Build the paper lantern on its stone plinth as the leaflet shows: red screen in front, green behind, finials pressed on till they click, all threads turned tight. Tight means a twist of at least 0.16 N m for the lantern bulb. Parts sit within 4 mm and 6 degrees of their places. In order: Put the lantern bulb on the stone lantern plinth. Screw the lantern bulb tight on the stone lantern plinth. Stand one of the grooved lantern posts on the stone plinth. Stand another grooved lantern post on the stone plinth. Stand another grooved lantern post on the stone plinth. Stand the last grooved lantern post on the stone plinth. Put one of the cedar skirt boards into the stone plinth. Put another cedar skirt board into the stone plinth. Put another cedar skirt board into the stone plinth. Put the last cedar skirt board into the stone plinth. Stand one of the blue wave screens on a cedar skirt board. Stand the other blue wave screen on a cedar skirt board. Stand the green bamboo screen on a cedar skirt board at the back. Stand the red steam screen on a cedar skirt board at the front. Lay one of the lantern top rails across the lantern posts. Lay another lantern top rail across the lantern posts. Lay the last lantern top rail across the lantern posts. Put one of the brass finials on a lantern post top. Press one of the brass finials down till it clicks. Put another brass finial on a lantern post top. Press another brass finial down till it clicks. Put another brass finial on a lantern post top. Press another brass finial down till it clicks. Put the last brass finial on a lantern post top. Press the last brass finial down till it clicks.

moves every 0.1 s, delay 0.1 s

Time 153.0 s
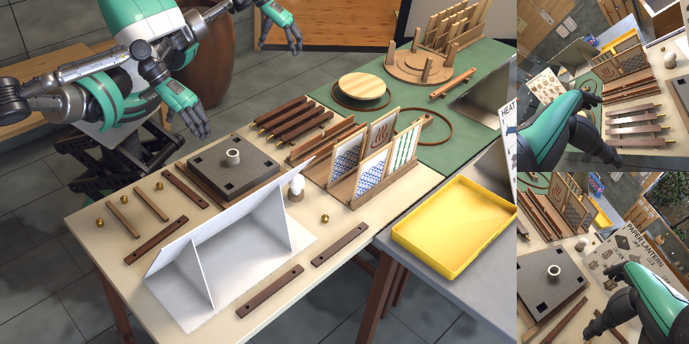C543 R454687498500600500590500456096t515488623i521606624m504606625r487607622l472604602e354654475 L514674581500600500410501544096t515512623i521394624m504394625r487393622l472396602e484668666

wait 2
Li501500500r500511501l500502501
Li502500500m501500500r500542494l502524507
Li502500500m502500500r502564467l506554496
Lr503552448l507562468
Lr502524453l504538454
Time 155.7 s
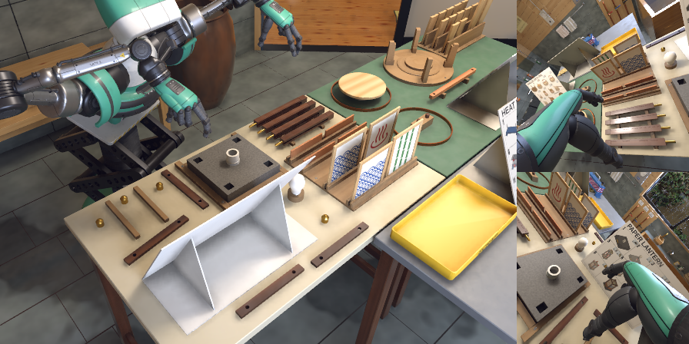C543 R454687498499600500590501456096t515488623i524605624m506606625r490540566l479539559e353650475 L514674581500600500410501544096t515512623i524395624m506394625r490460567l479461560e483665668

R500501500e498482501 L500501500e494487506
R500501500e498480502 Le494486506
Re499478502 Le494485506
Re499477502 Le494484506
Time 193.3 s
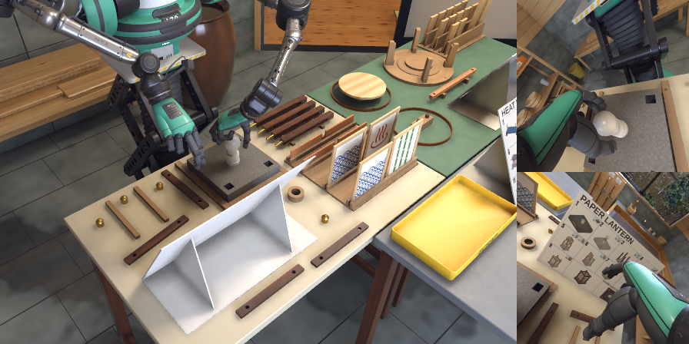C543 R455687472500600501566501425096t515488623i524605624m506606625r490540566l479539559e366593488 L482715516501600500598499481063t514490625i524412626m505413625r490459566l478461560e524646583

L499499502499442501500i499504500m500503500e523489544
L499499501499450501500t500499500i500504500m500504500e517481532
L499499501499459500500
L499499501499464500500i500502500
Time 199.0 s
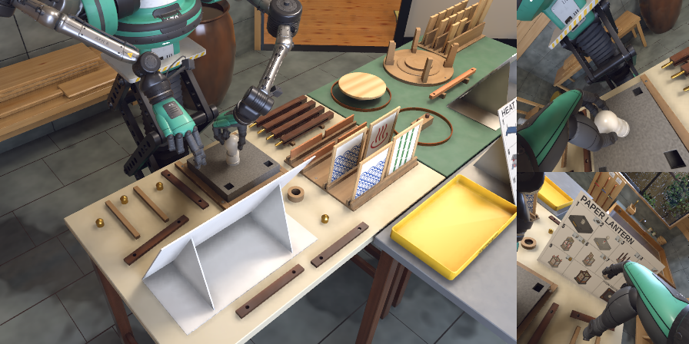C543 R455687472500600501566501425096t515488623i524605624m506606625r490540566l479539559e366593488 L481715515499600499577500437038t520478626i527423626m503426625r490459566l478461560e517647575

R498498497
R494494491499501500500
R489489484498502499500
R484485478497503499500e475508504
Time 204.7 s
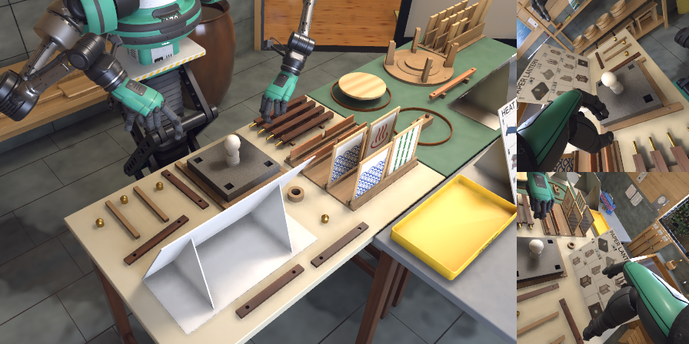C543 R440665464500600500599500486096t515488623i524605624m506606625r490540566l479539559e350661491 L512707538500600500555500583028t515475624i524432625m506432626r490460566l478461559e537638636

L525513516500469500500
L524513517500469500500
L524513518500469500500
L524514520501469500500
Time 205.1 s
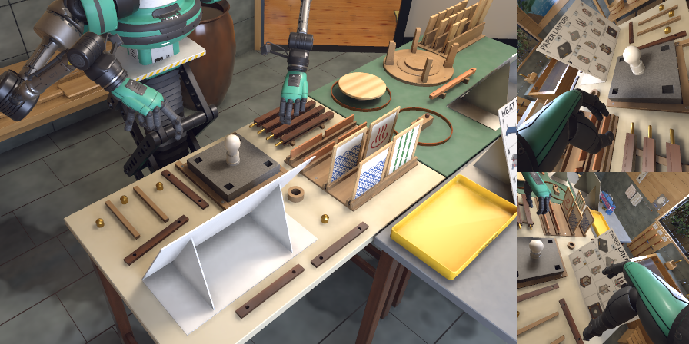C543 R440665464500600500599500486096t515488623i524605624m506606625r490540566l479539559e350661491 L524713545499600499507501600028t515475624i524432625m506432626r490460566l478461559e533637649

L524514522501469499500
L522515523500469499500
L521516524500470500500
L519516525500471500500
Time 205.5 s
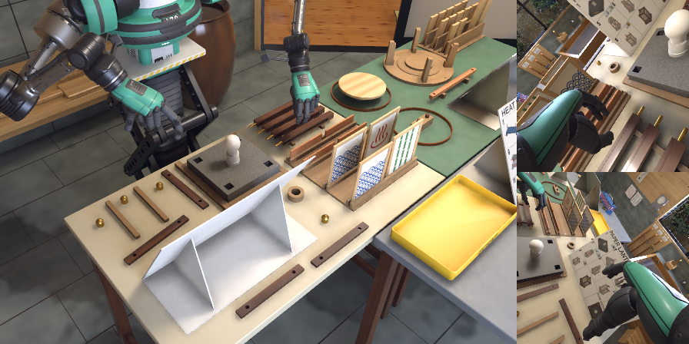C543 R440665464500600500599500486096t515488623i524605624m506606625r490540566l479539559e350661491 L532719554500600500469500595028t515475624i524432625m506432626r490460566l478461559e530637655

L516514523500474500500
L511513518500478500500
L506512512501485499500
L502510506501492499500
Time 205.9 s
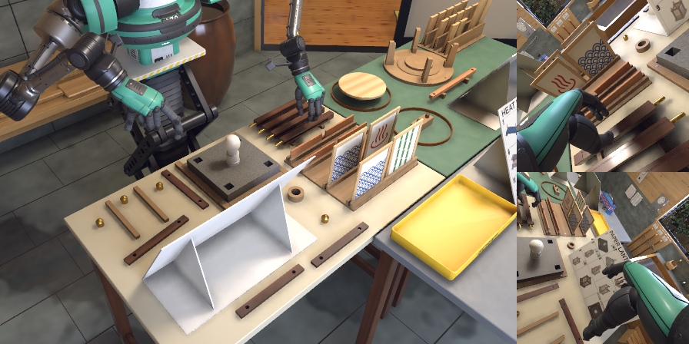C543 R440665464500600500599500486096t515488623i524605624m506606625r490540566l479539559e350661491 L538725563499600499438500578028t515475624i524432625m506432626r490460566l478461559e528638659

L501506502500497500500
hold
hold
hold
L499506500
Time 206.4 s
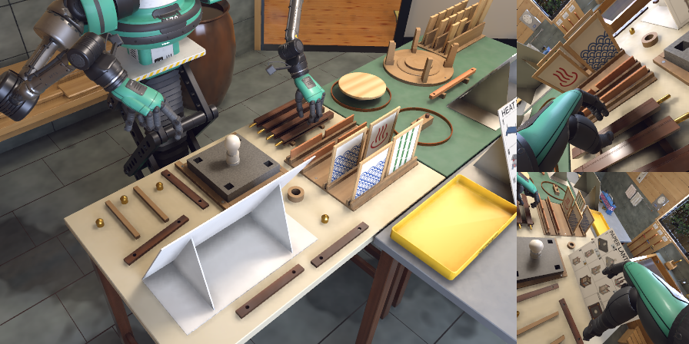C543 R440665464500600500599500486096t515488623i524605624m506606625r490540566l479539559e350661491 L539727563499600499434500576028t515475624i524432625m506432626r490460566l478461559e528639658

L499512499
L500518499
L501519500
L500518500
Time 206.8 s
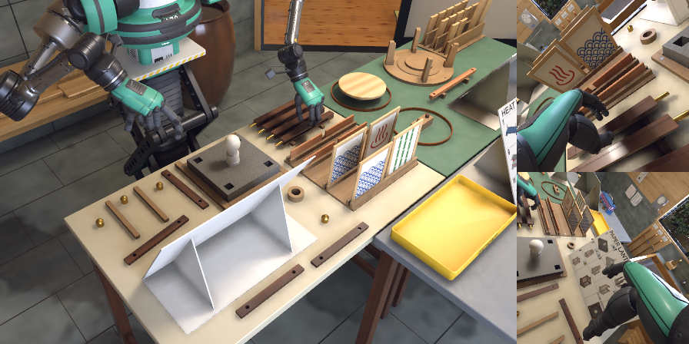C543 R440665464500600500599500486096t515488623i524605624m506606625r490540566l479539559e350661491 L538731563499600500435500576028t515475624i524432625m506432626r490460566l478461559e529641656

L499514500e503503492
L500508500e502502494
Le501500498
hold
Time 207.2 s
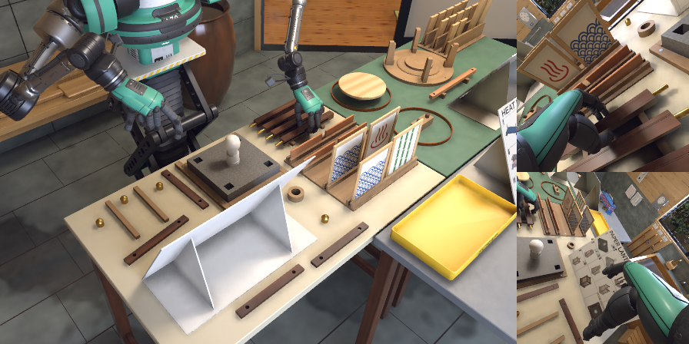C543 R440665464500600500599500485096t515488623i524605624m506606625r490540566l479539559e350661491 L538737563499600499435500576028t515475624i524432625m506432626r490460566l478461559e530643654

hold
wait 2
Lt500495501i498503500m498504501
Lt501487498i499507498m498507497
Lt501486497i499507498m498507497
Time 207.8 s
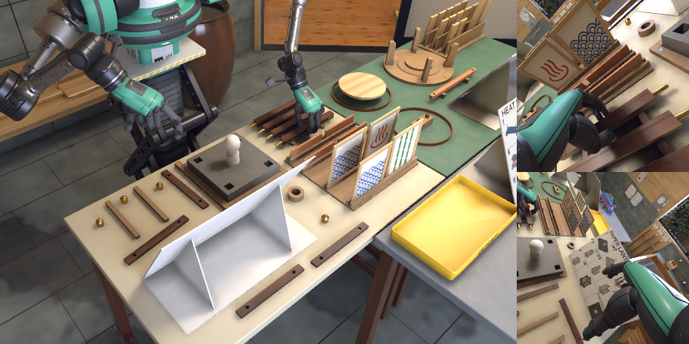C543 R440665464500600500599500486096t515488623i524605624m506606625r490540566l479539559e350661491 L538737563499600499435500576024t515473625i523433625m505434626r490460566l478461559e530643654

Lt502484496i499507498m499507497
Lt501484495i499507498m499507497
hold
Lt500484495
